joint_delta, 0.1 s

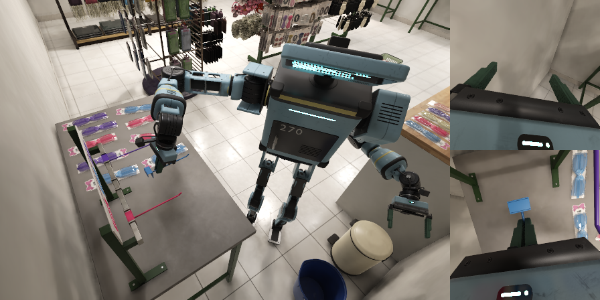R joints 115 79 -94 110 75 -89 -115, 448 -486 276, 24 -23 -94, -58 -82 5, 3. L joints -26 6 49 129 -94 43 -66, 277 481 141, 96 -2 -28, -8 -98 -19, 110. Torso joints 488. Base. Camera 895 -108 996, -65 -18 -74, -33 94 5

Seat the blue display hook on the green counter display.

R524438527398532459460497 L500500501501501500500500
